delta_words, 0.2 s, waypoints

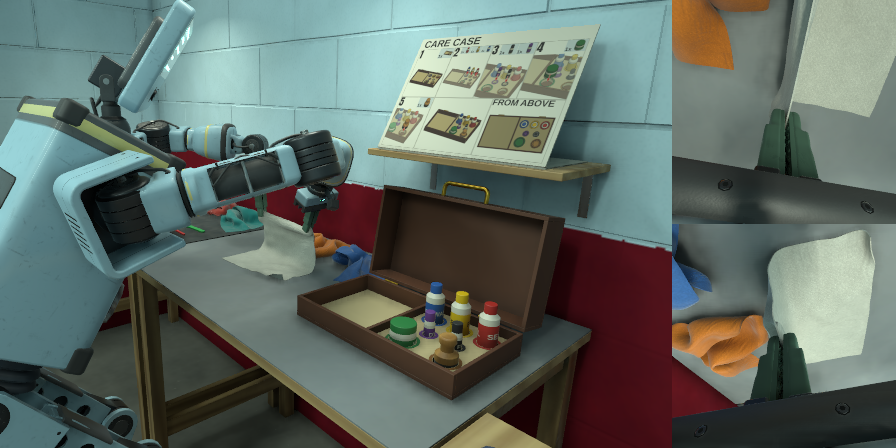R -70 349 1300, -24 92 31, -74 3 -67, 2. L -223 352 1475, 9 99 -5, -74 4 -67, 2. Base. Camera 477, 1 25 97, 100 -3 0

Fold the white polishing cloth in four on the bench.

R left 7 down 11 near 10 tipaway 2 tipright 2 close 2 L left 11 down 10 near 9 tipaway 2 tipright 2 close 2 B500500500
